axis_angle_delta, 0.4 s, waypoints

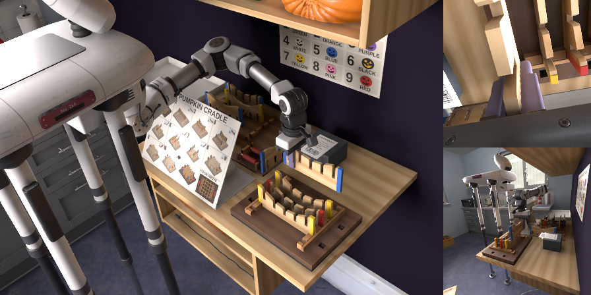R 511 -411 138, 0 0 -100, -100 5 0, 9. Base. Camera -325 -1027 1034, 52 59 -62, 68 -72 -11

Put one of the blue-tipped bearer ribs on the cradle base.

position: -0.1 -0.2 -3.9; rotation: -0.33 -0.08 -0.94 0.6; gripper: 0.0
base: 0.0 0.0 0.0
